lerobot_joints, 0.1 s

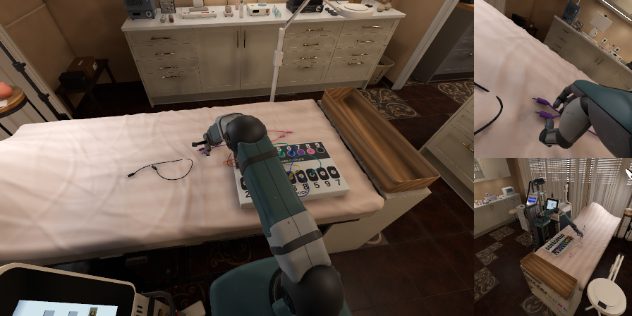R joints -10 62 74 6 16, 756 152 26, 1 17 -99, 100 -4 0, 15, tips 17 26 106, 17 69 108, 6 44 75. Torso joints 620. Base. Head -12 49. Camera 16 156 798, 64 -14 -75, -21 -98 0
{"j1.pos": -10.4, "j2.pos": 62.2, "j3.pos": 73.8, "j4.pos": 5.9, "j5.pos": 16.0, "grip.pos": 16, "thumb_x.pos": 17.3, "thumb_y.pos": 25.8, "thumb_z.pos": 106.4, "index_x.pos": 17.4, "index_y.pos": 68.6, "index_z.pos": 107.8, "middle_x.pos": 6.4, "middle_y.pos": 43.5, "middle_z.pos": 74.8, "t1.pos": 620.0, "forward.pos": 0.0, "left.pos": 0.0, "turn_left.pos": 0.0, "pan.pos": -12.3, "tilt.pos": 48.9}

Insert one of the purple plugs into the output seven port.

{"j1.pos": -10.3, "j2.pos": 64.8, "j3.pos": 71.3, "j4.pos": 5.7, "j5.pos": 16.5, "grip.pos": 16, "thumb_x.pos": 17.2, "thumb_y.pos": 25.7, "thumb_z.pos": 106.5, "index_x.pos": 17.5, "index_y.pos": 69.2, "index_z.pos": 107.4, "middle_x.pos": 6.4, "middle_y.pos": 43.3, "middle_z.pos": 74.9, "t1.pos": 620.0, "forward.pos": 0.0, "left.pos": 0.0, "turn_left.pos": 0.0, "pan.pos": -12.3, "tilt.pos": 48.9}
